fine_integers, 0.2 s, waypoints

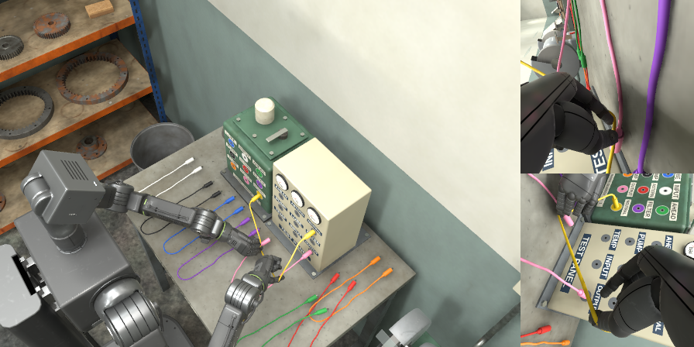R 470 -231 153, 68 -30 -67, 41 91 0, 9, tips 13 25 104, 13 55 105, 6 37 62, -8 34 55, -18 34 49. L 515 -62 9, 80 -10 -59, 12 99 -1, 0, tips 9 -35 104, 12 -55 106, 5 -36 60, -8 -34 53, -18 -33 48. Base. Camera 74 -689 1464, 35 47 -81, 80 -60 -1
46993,-23060,15329,4925,22613,-2123,852,1259,2461,10424,1298,5490,10543,552,3655,6243,-830,3408,5544,-1824,3353,4926,51526,-6181,933,1237,22055,-805,0,858,-3456,10372,1242,-5466,10570,494,-3642,6003,-829,-3390,5347,-1752,-3304,4820,0,0,0

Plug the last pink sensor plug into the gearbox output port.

46915,-23335,15559,4890,22617,-2154,1982,759,1261,10524,1289,5474,10542,548,3667,6187,-831,3408,5555,-1790,3357,4849,51528,-6076,1352,1297,22116,-682,0,1309,-4202,10115,1413,-4260,10214,492,-3643,5786,-833,-3388,5213,-1767,-3307,4664,17,-1,5
